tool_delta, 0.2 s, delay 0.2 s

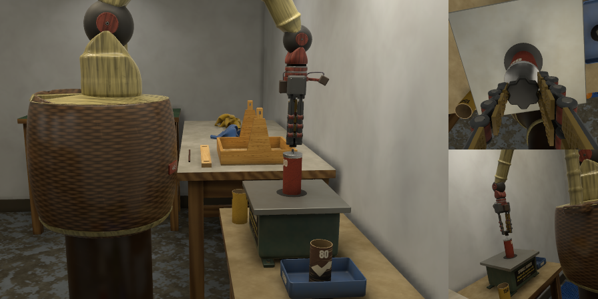R 205 230 1316, -1 100 0, -6 0 -100, 37. Base. Camera 574, 0 20 98, 100 0 0

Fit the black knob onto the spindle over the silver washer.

R501500502500500500491 B500500500
